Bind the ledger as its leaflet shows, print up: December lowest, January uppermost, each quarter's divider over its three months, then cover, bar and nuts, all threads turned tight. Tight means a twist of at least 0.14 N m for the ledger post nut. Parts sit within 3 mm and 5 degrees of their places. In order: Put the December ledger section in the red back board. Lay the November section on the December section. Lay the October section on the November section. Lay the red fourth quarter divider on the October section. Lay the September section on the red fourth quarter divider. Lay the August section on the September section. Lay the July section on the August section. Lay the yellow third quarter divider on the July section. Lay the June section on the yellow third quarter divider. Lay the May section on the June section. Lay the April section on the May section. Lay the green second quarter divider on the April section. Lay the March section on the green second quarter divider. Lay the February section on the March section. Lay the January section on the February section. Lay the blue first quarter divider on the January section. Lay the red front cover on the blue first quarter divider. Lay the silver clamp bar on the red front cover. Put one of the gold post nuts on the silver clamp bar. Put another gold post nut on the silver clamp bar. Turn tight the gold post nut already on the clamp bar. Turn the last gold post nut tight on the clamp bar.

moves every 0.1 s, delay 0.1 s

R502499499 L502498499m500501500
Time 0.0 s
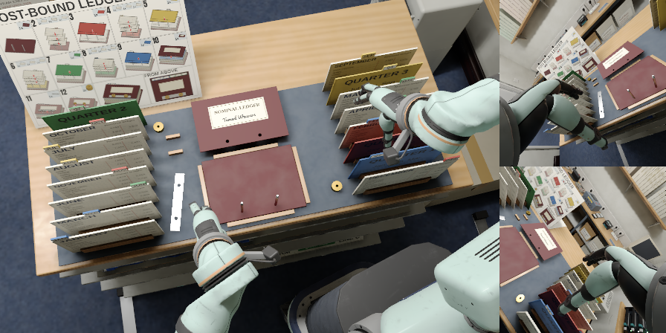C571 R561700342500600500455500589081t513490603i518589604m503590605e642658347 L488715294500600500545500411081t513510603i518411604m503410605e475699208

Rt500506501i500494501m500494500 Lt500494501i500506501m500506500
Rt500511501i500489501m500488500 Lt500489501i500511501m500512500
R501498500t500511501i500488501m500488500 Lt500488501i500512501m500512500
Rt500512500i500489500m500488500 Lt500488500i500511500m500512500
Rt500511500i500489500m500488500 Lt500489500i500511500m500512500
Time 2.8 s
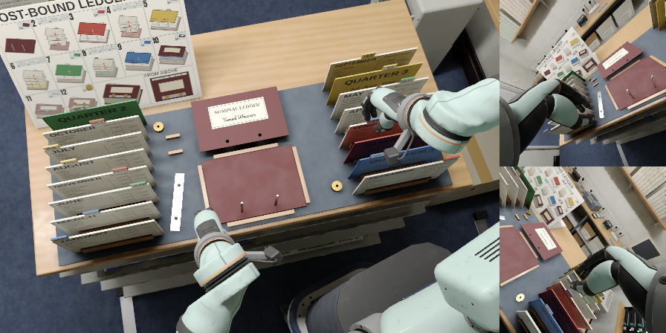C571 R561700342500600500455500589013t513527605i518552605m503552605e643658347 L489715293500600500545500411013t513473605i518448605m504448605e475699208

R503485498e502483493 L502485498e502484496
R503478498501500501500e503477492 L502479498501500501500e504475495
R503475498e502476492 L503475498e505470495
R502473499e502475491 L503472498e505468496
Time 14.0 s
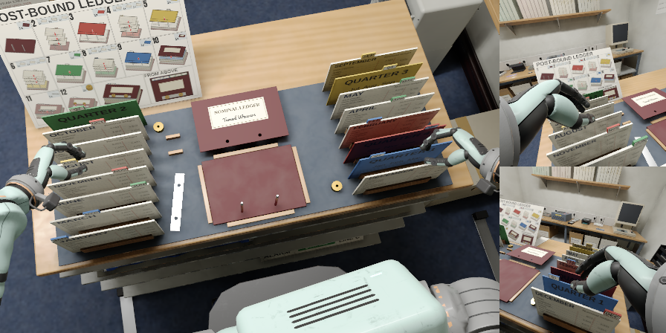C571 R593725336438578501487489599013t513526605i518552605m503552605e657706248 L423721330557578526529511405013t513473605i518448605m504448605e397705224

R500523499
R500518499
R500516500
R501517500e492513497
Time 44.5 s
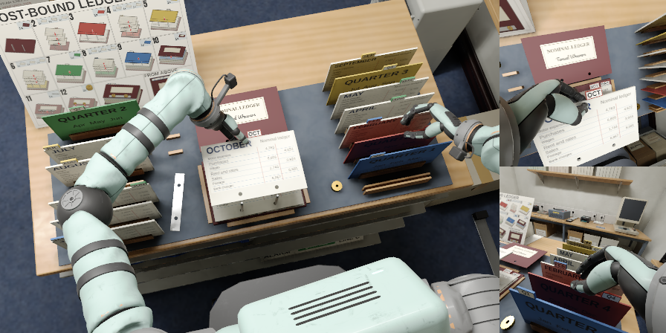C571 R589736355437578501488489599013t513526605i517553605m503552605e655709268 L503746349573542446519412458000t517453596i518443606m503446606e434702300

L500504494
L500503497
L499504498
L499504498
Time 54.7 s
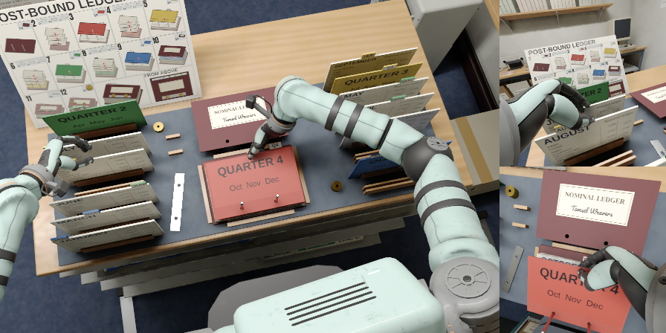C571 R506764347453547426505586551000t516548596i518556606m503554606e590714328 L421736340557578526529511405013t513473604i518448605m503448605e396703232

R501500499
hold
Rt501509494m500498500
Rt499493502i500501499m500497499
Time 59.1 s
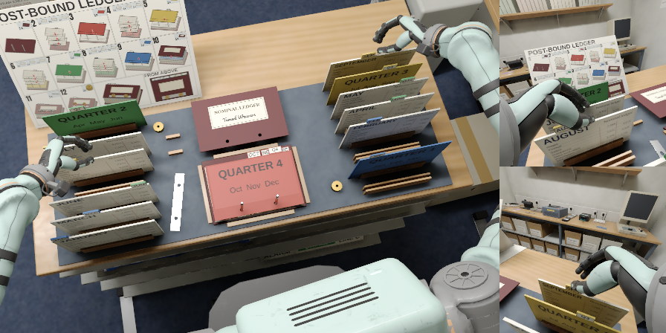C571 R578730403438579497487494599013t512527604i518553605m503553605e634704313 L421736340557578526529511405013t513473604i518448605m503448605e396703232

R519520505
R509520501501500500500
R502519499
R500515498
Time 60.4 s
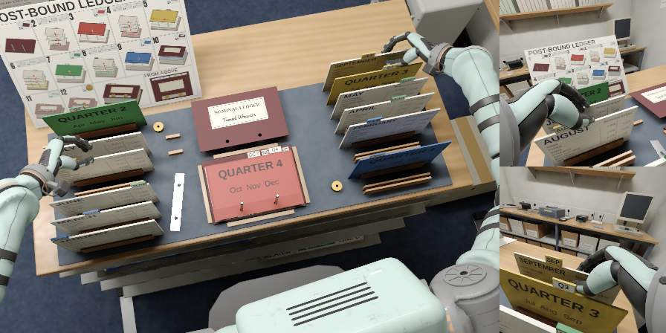C571 R586747405437578501487489599013t512527604i518553605m503553605e631715310 L421736340557578526529511405013t513473604i518448605m503448605e396703233

Rt500505500
Rt502514496
Rt503516494
Rt503516493
Rt503515492
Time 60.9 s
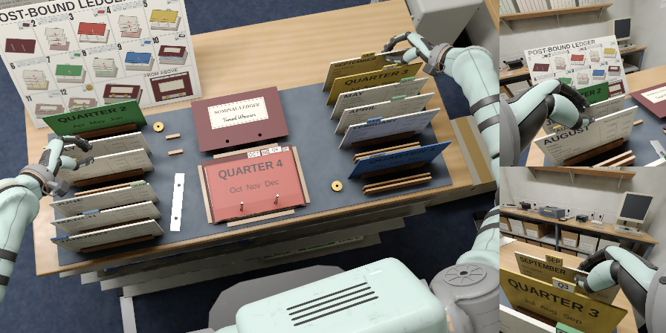C571 R586747405437578501487489599001t514539601i518553605m503553606e631715310 L421736340557578526529511405013t513473604i518448605m503448605e396703233

Rt503514491i500498500m500498499
Rt503514491i499495500m500496499
Rt503514491m500494498
Rt502514490i499493498m500492497
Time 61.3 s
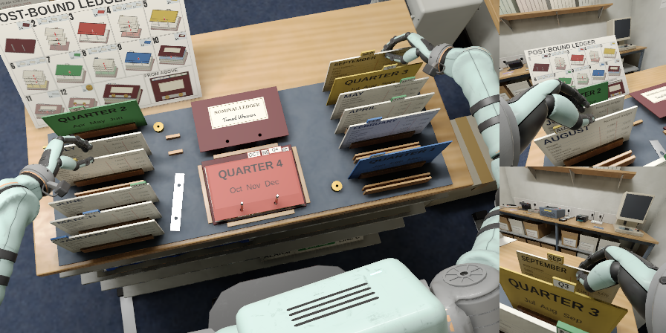C571 R586747404437578501487489599000t515544598i518555606m503555606e631715309 L421736340557578526529511405013t513473604i518448605m503448605e396703233

Rm501492497
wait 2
R500495498501500500500
R500492496502500500500
R501487496504500501500
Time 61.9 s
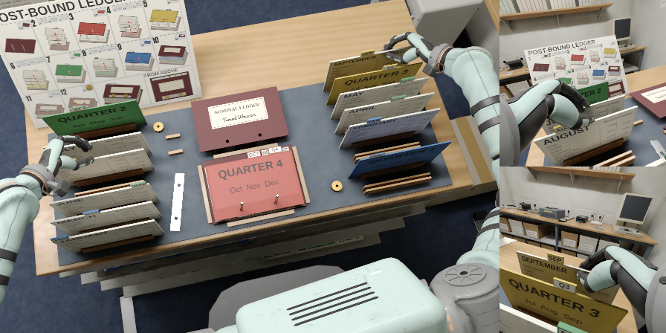C571 R586746404437578502488488598000t515544598i517555606m504554606e631715309 L421736340557578526529511405013t513473604i518448605m503448605e396703233

R500481497507500502500
R497470498506500501500
R493459500504500501500
R487453503498500500500
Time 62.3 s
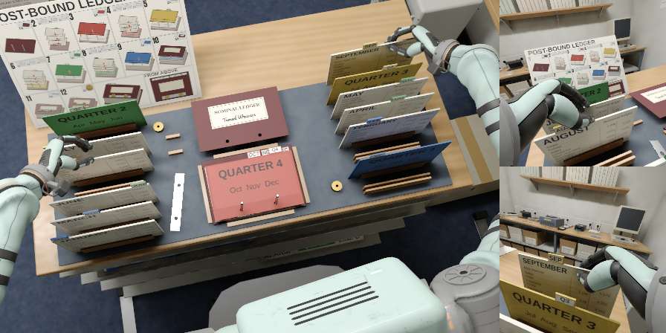C571 R585736404436576509488479597000t516545597i517555606m504553605e635713307 L421736340557578526529511405013t513473604i518448605m503448605e396703232

R483450505492500499500t502512492
R477451504488500498500m500495498
R472454502486499497500
R464461498485499497500m500496499
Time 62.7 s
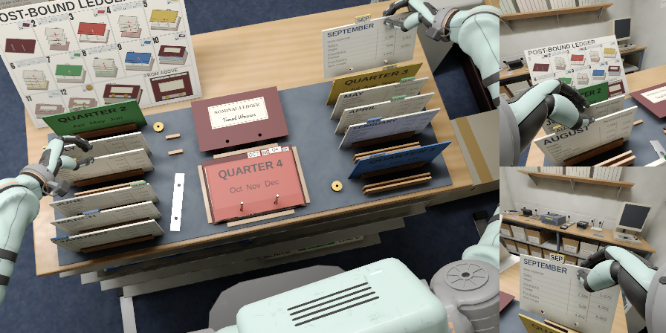C571 R576715406438578498488492599000t516546597i517556606m504553605e634700315 L421736340557578526529511405013t513473604i518448605m503448605e396703233

R457469494483500497500t501511492
R452477491482500497500m500497499
R450484489483500496500
R449491487483500496500
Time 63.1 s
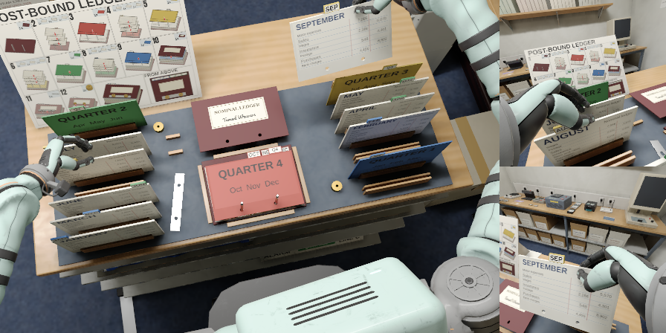C571 R556703402442578477488519597000t516547596i517556606m504554606e623687326 L421736340557578526529511405013t513473604i518448605m503448605e396703232

R449496485483500497500
R450500482483500497500
R453505480482500497500
R457512476482500498500
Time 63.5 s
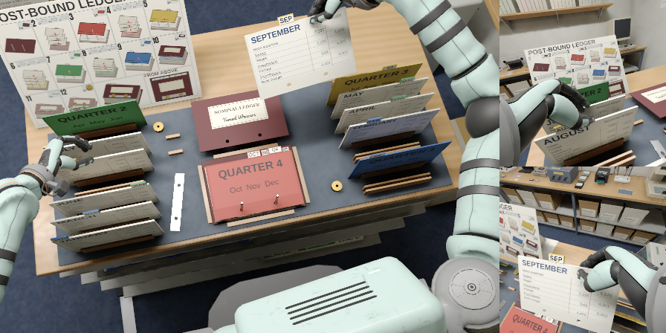C571 R534703394447573457490545589000t516547596i517556606m504554606e606681334 L421736340557578526529511405013t513473604i518448605m503448605e396703232

R462519471482500498500
R470526468483499498500
R478531466484499499500
R486534466486500500500
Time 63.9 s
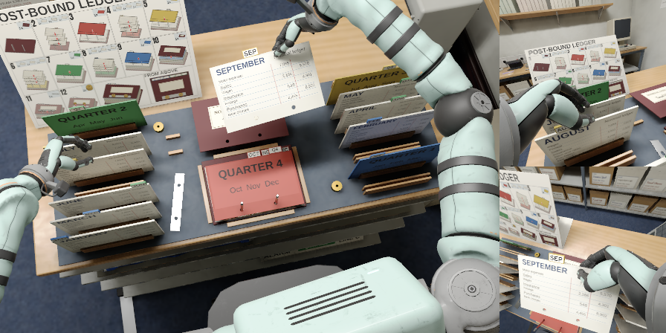C571 R518713380450561438492568573000t516547596i517556606m504554606e594682337 L420736340557578526529511405013t513473604i518448605m503448605e396703232

R492537465487500500500
R496539465488499500500
R497539465488499500500
R498537467489499501500
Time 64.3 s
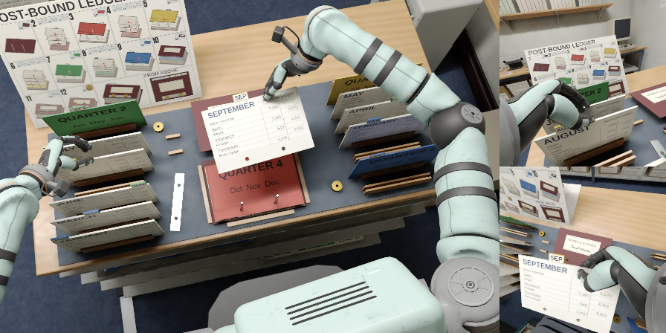C571 R514730365451548427492581558000t516547596i517556606m504554606e595692335 L421736340557578526529511405013t513473604i518448605m503448605e396703232

R498534470490499501500
R499527476492500500500
R500518483495500500500
R501509490497500500500
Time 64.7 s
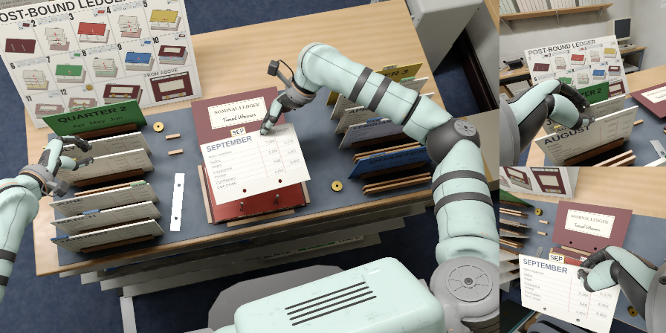C571 R513744353451538421492588547000t516547596i517556606m504554606e597703332 L421736340557578526529511405013t513473604i518448605m503448605e396703232

hold
hold
hold
R503502495500503500500
R504506491500506500500
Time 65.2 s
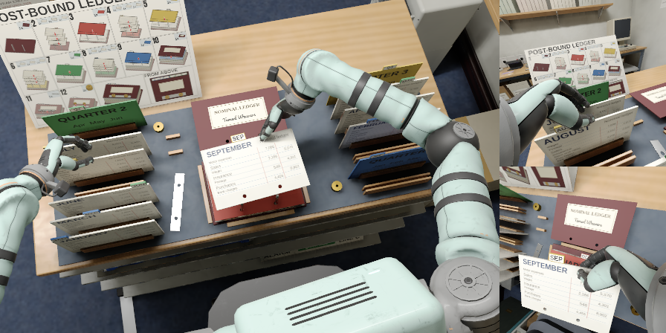C571 R513746351451536420492589545000t516547596i517556606m504554606e597704332 L421736340557578526529511405013t513473604i518448605m503448605e396703232

R504505492500506501500
R504503494500504501500e506508495
R503502497
R501504498
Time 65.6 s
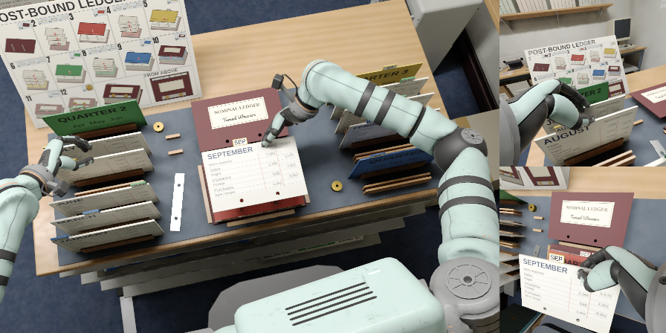C571 R514748348445536425495589546000t516547596i517556606m504554606e602707329 L421736340557578526529511405013t513473604i518448605m503448605e396703232

R500505499
R501505499
R502505499
R502505499 L502500499
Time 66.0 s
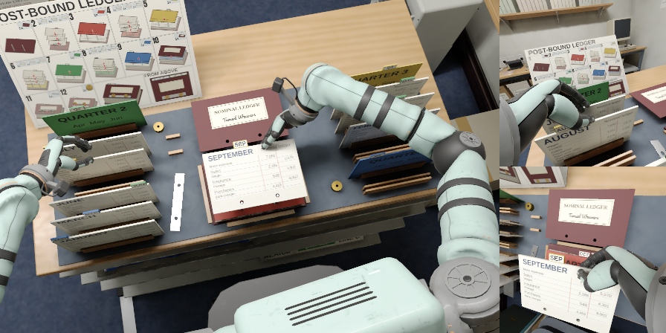C571 R514751348445536425495589546000t516547596i517556606m504554606e602709329 L421736340557578526529511405013t513473604i518448605m503448605e396703232

R501504499500500498500 L502507499
R500504499501500497500 L501514499
R500509499501500497500 L501515498
R500515499501501497500 L501512498
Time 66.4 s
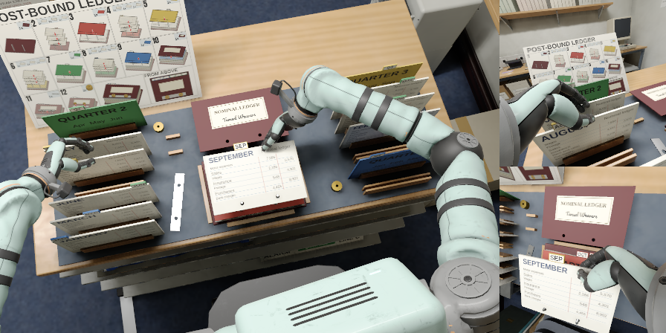C571 R514754348446538425498589546000t516547596i517556606m504554606e601709329 L421740340557578526529511405013t513473604i518448605m503448605e397705233

R501517499503501498500 L502509497
R501517498503500500500 L502507496
R501513498503500500500 L502504497
R501508498503500500500 L502502497
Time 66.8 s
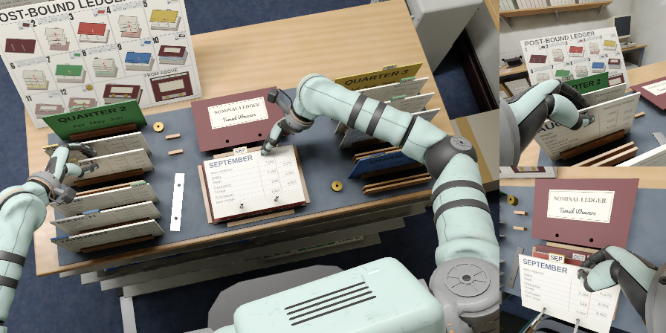C571 R513762348447542426500587549000t516547596i517556606m504554606e599713327 L421745339557578526529511405013t513473604i518448605m503448605e398708232

L502501498
R501500499
L501498499
hold
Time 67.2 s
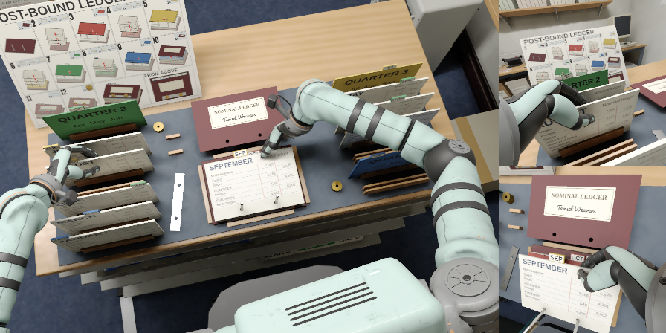C571 R513764348447544427500586551000t516547596i517556606m504554606e599714327 L421747338557578526529511405013t513473604i518448605m503448605e398709231

Lt500495500
Lt502485495
Lt502484494
Lt503484493
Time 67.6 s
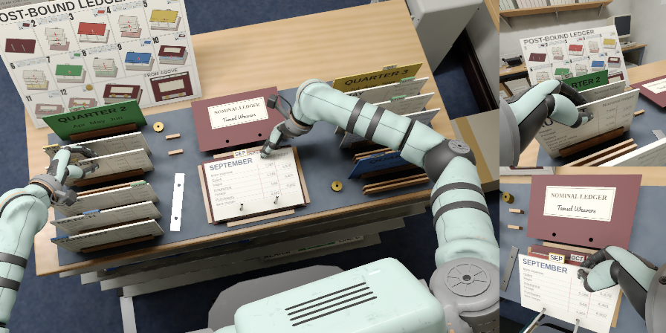C571 R513764348447544427500586551000t516547596i517556606m504554606e599714327 L421747338557578526529511405004t514465602i518448605m503448605e398708231

Lt503485492
Lt503486491m501501500
Lt503486491i500504499m501504500
Lt503486490i500507498
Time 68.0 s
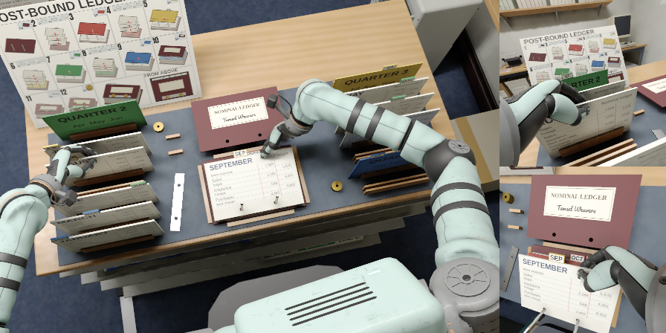C571 R513764348447544427500586551000t516547596i517556606m504554606e599714327 L421747338557578526529511405000t515456598i518445606m504445606e398708231

Li500508498m500506499
Lm500508497
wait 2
Rt499491503i501501500m499496499
Rt499488505m499494498
Rt500488505m499493497
Rt500487504m500494497
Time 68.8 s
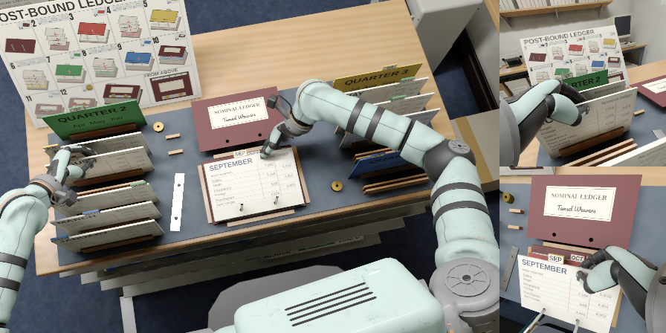C571 R513764348447544427500586551001t516541598i518557606m503553606e599714327 L421747338557578526529511405000t516456598i518446606m504446606e398709231

Rt499493501i500500499m501497498
Rt499499499m501501500
Rm501506503
Rt500503499m502508503
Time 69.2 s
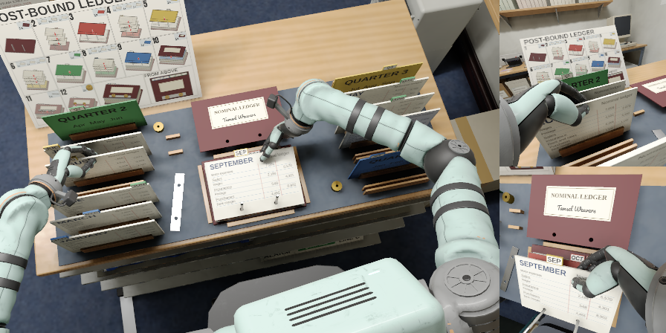C571 R513764348447544427500586551009t515531601i518557605m503548603e599714327 L421747338557578526529511405000t516456598i518446606m504446606e398709231

Rm502508503
Rm501506502
Rm499500500
Rm498496499
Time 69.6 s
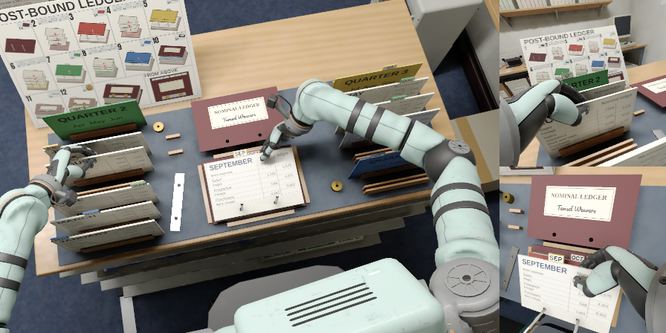C571 R513764348447544427500586551011t515534600i518558605m505557607e599714327 L421747338557578526529511405000t516456598i518446606m504446606e398709231

hold
Ri500501500
R502499500502500499500t497492505i500495500m500498499 L502496499501500500500
R501499500506500496500m500499499 L502494497
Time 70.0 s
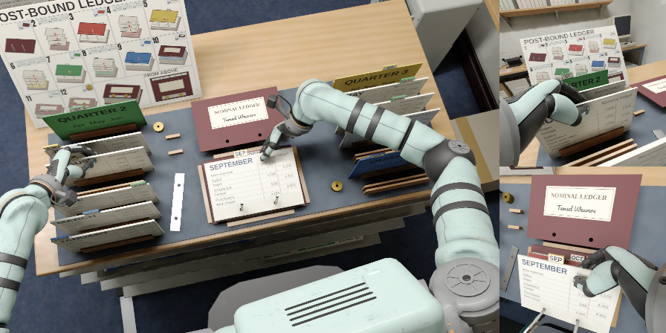C571 R513764348447544428500586552009t515534600i518558605m503553606e599714327 L421747338557578527529511405000t516456598i518446606m504446606e398709231

R501499502509500493500t498492503i500497500m500498499 L502490496503500501500
R502500505512500491500t500498501i500497500m500499500 L502485496506500502500
R503500507514500489500 L506479500506500501500i499504499m500503498
R503499509515500489500t500501500 L513473504504500501500i499507498m499504498
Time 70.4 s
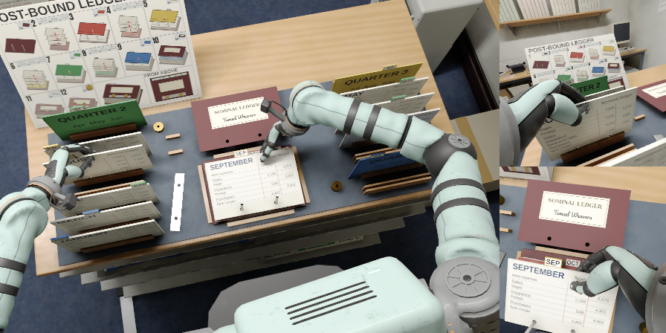C571 R514766350453561436510576564014t513526605i518553606m503552605e599711328 L422742338555577532529518406000t516456597i518445606m504446606e398708229

R505493509514500492500m500501500 L523472511498501500500i499508498m499505498
R510484505512500498500 L535474518490501498500m500508497
R518476506510499502500 L540477520485500497500m501508497
R526468511510498505500 L541478518483499497500t501489493
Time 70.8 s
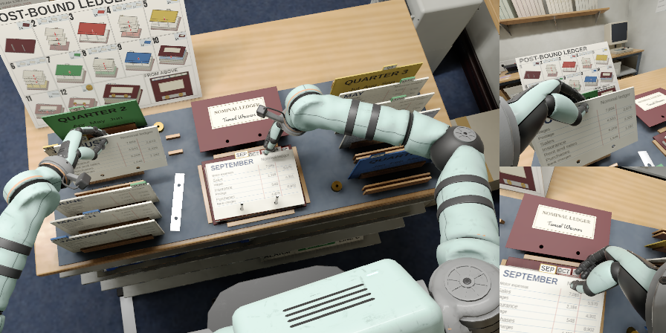C571 R517762354458576450515560578013t513526605i518552605m503553605e600706330 L433731344557578525529510405000t517454596i517444606m503447605e397703237

R530463515509496507500i500501500 L540478516483500497500
R531462517507495507500 L538478514483500496500
R531462518506495507500 L537479512483500497500
R531464519506495507500 L536480512483500497500
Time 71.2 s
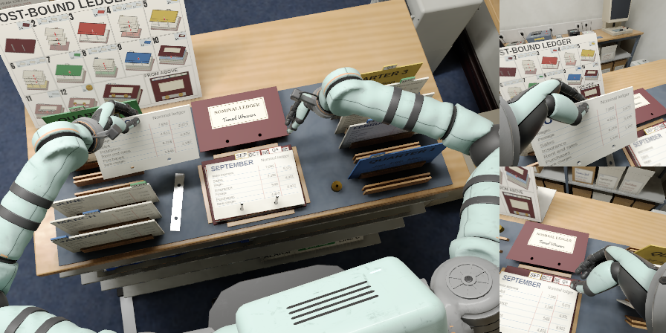C571 R530746362453577458505550586014t513526605i518552605m503553605e615699328 L450723351562579504529482406000t517454596i517444606m503447605e398698257

R532466520507495507500 L535482511483500497500
R534468521509496507500e523494486 L536483510483500497500
R536472522511496507500 L536486509483500497500
R538478522513496506500 L536490507483500497500
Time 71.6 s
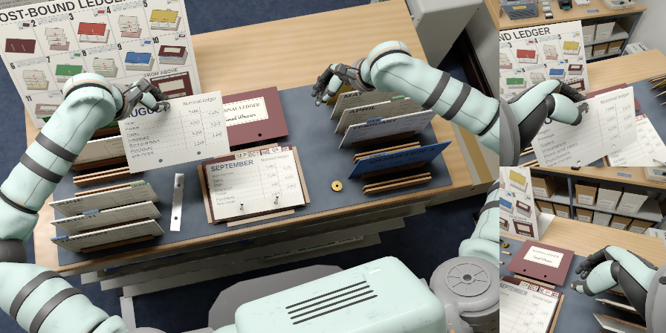C571 R544732373448577464494539592014t513526605i518553605m503553605e627694322 L466716356566573484527456414000t517454596i517444606m503447605e406690277

R538484522515497505500 L536497505483500496500
R535491521517499505500 L535504502483500496500
R533498519517500504500 L534513498484500497500
R532502518517500504500 L533524494484500497500e526512519
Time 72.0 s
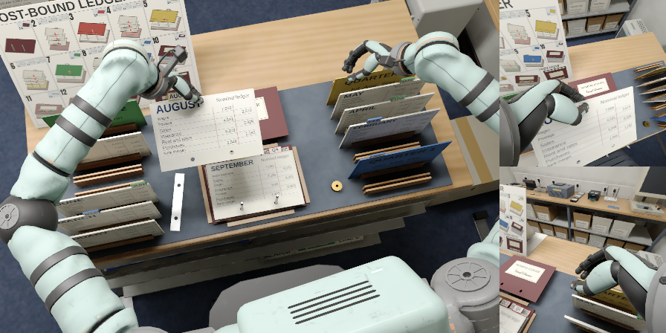C571 R560726384442579480488516598014t513526605i518553605m503553605e636694314 L483716358570562465524433429000t517454596i517444606m503447605e417686292

R533507517517500504500 L530533490485500497500e523520513
R535513517515500503500 L526538487487499498500
R531517513511501502500 L523539486489499498500
R523520506 L520537487490500498500
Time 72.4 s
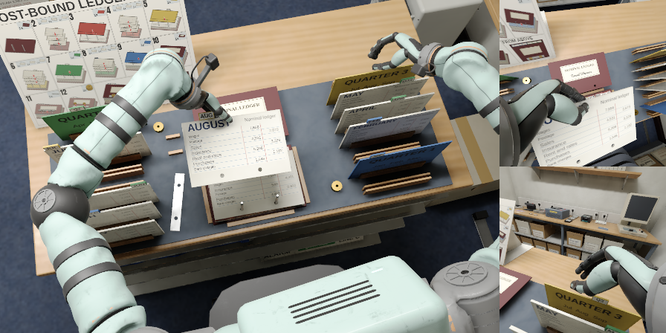C571 R575731393438578498487492599014t513526605i518553605m503553605e641700307 L496732354572550452521418446000t517454596i517444606m503447605e427693298

R514515502 L516532488492500498500
R504506500 L512524490494500499500
L508515493496500499500
hold
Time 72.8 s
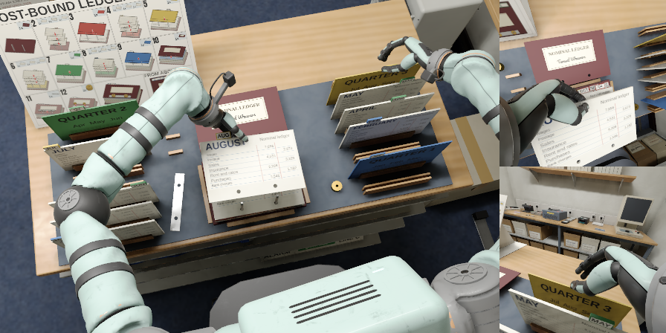C571 R580737395437578501488490599014t513526605i518553605m503553605e642704304 L503745350573542447519412456000t517454596i517444606m503447605e433701299

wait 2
L499499499
hold
R498498499
R497498498
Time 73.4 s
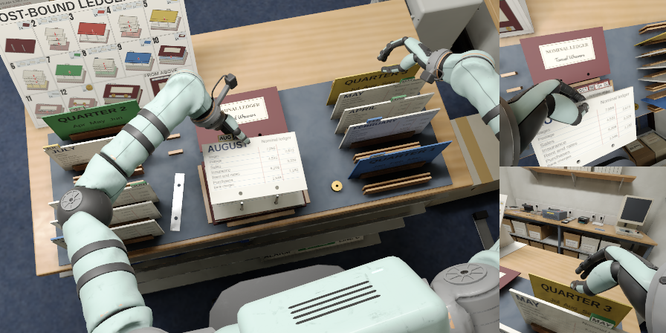C571 R580737395437578501488490599014t513526605i518553605m503553605e642704304 L504746349574542447518412457000t517454596i517444606m503447605e434702299

hold
hold
L499503494500499498500
L500508491500499496500
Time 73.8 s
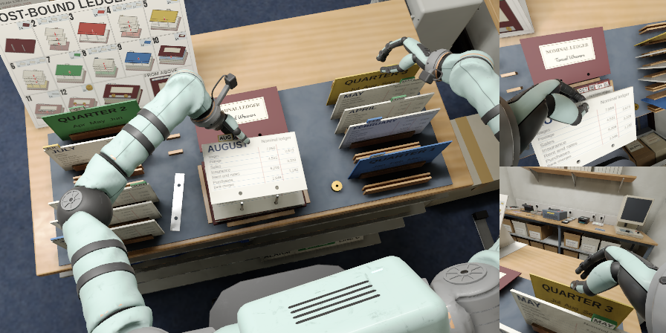C571 R580737394437578501488490599014t513526605i518553605m503553605e642704304 L504746349574542447518412457000t517454596i517444606m503447605e434702299

L500508492501499496500
L499505494501499497500
L499501496
hold
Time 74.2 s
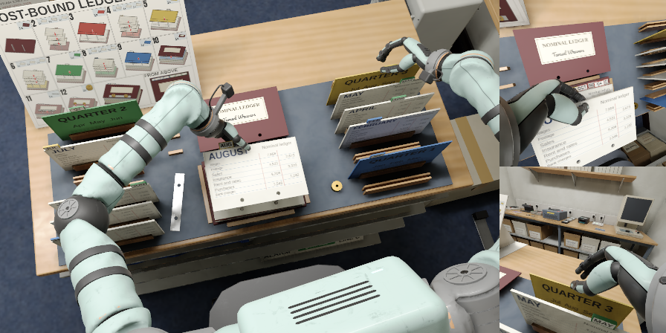C571 R580737394437578501488490599014t513526605i518553605m503553605e642704304 L504749347576538448515411456000t517454596i517444606m503447605e432706296

hold
hold
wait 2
L498499498
hold
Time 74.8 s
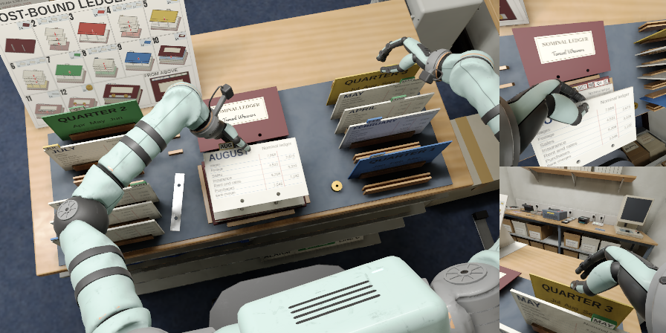C571 R580737394437578501488490599014t513526605i518553605m503553605e642704304 L504749346577538448514411456000t517454596i517444606m503447605e432706296

L498498499
L499498499
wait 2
L499498499
L499499499
L499501499
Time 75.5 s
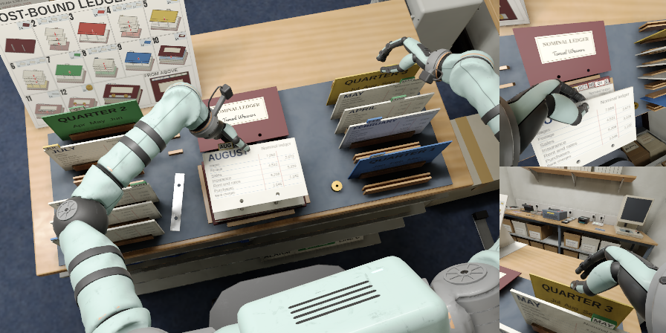C571 R580737394437578501488490599014t513526605i518553605m503553605e642704304 L504749346577538448514411456000t517454596i517444606m503447605e431706296

L499503499
L499504498
L499504498
L499504499
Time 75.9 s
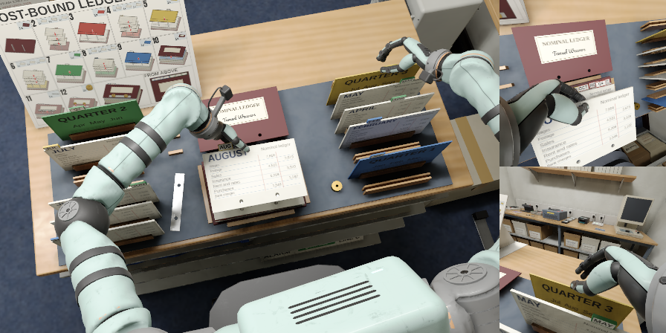C571 R580737394437578501488490599014t513526605i518553605m503553605e642704304 L504751347577538448514411456000t517454596i517444606m503447605e432707296

L499505499
L499505498500499499500
L499508498501499498500
L498512498502500498500
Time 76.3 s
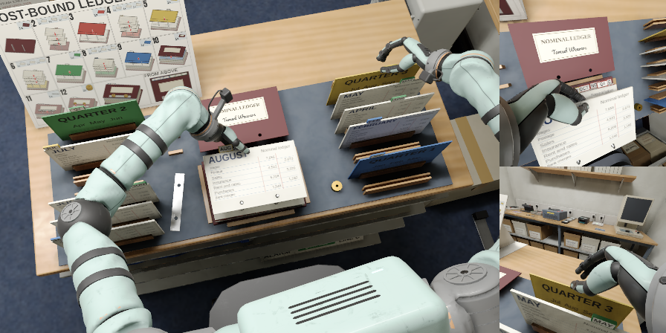C571 R580737394437578501488490599014t513526605i518553605m503553605e642704304 L504754346577538449514411456000t517454596i517444606m503447605e432709295

L499514498504500499500
L499513498506500501500
L500509497507500501500
L500506497507500501500
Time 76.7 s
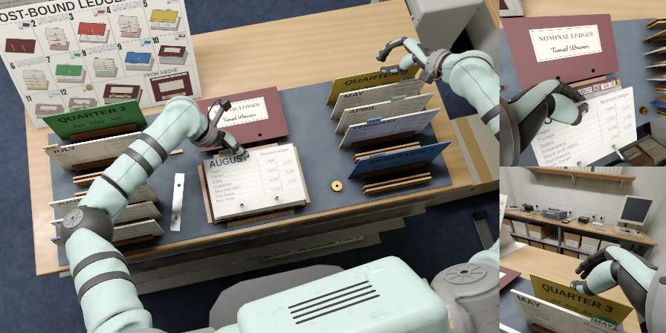C571 R580737394437578501488490599014t513526605i518553605m503553605e642704304 L503760346577540451513414451000t517454596i517444606m503448605e432713293

L499502498505500501500
R499498499 L499500498
hold
hold
